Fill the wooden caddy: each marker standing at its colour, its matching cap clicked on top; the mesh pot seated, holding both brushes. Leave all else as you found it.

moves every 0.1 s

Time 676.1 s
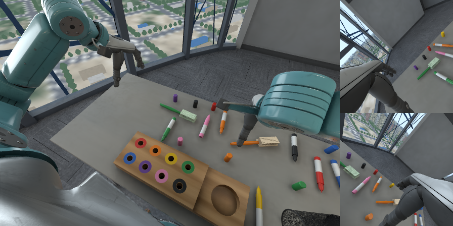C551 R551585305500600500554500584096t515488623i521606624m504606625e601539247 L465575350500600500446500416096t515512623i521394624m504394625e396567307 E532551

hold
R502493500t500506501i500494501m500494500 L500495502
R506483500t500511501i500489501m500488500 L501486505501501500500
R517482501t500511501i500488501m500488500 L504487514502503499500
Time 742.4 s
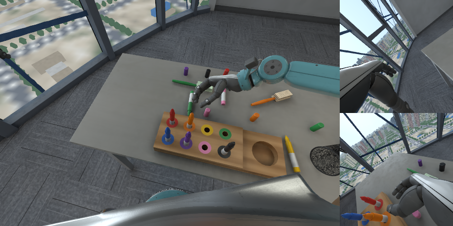C559 R523604321429546446464542583027t515526625i521568625m504569626e618553280 L376575326500599514500514401096t515512623i521394624m504394625e372566233 E490560

R506501514495515488500
R507501515495515488500
R507501515496515488500
R506501514496515488500
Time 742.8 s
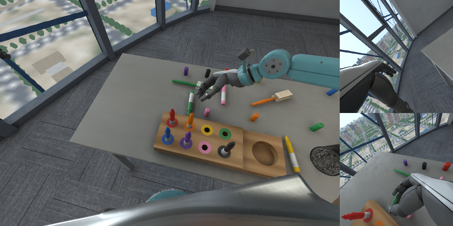C559 R526605328428555459491552585028t515526625i521568625m504569626e618548281 L377575326500599514500514401096t515512623i521394624m504394625e372566233 E490560

R506501514495516488500
R506501514495516487500
R506501515495515487500
R505501515495515488500
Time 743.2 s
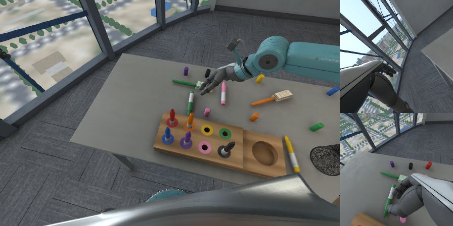C559 R529606335431566470519557580028t515526625i521568625m504569626e616546285 L377575326500599514500514401096t515512623i521394624m504394625e372566233 E490560

R505501515495515488500
R506501515496515488500
R506501514496515488500
R506502513496515488500e485494516
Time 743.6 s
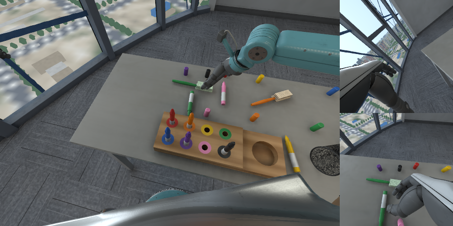C559 R532606341437575480546556569028t515526625i521568625m504569626e611545291 L377575326500599514500514401096t515512623i521394624m504394625e372566233 E490560

R507502513495515488500
R508501512495515488500
R508502510495514488500
R509502509496514487500
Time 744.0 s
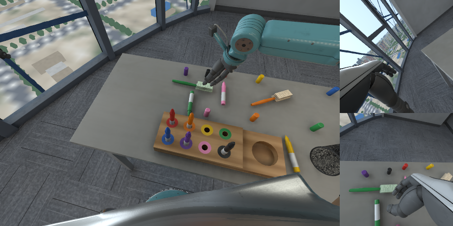C559 R536608346448584487569550552028t515526625i521568625m504569626e604543297 L376575326500599514500514401096t515512623i521394624m504394625e372566233 E490560

R510502508496515487500
R511503507496515488500
R512504505495515488500
R513503504495515488500
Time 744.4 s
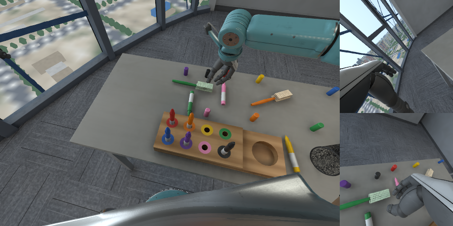C559 R541609349462592491586539532028t515526625i521568625m504569626e597543302 L376575326500599514500514401096t515512623i521394624m504394625e372566233 E490560

R514503504496514488500
R515503504496514488500
R515504503495515488500
R514504503495515488500
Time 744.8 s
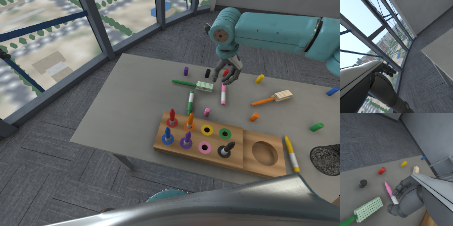C559 R548611351476597491597524509028t515526625i521568625m504569626e590543306 L377575326500599514500514401096t515512623i521394624m504394625e372566233 E490560

R514504504495515487500
R514504504496514487500e480500508
R514504504496514488500
R513504504496513490500
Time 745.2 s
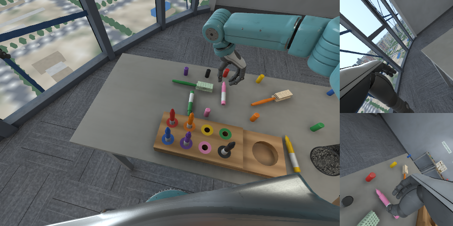C559 R555612352492599488599507487028t515526625i521568625m504569626e581544309 L377575326500599514500514401096t515512623i521394624m504394625e372566233 E490560

R510508502497510492500
R506512501498506495500
R503509501
R500503500500500499500
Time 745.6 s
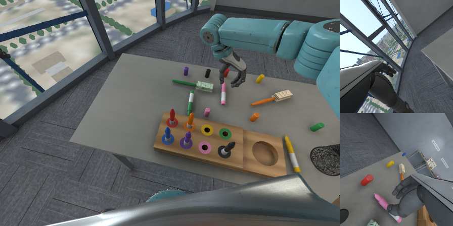C559 R557616353497599486598500480028t515526625i521568625m504569626e576547310 L377575326500599514500514401096t515512623i521394624m504394625e372566233 E490560

R500500500
hold
R500502500
R500508500
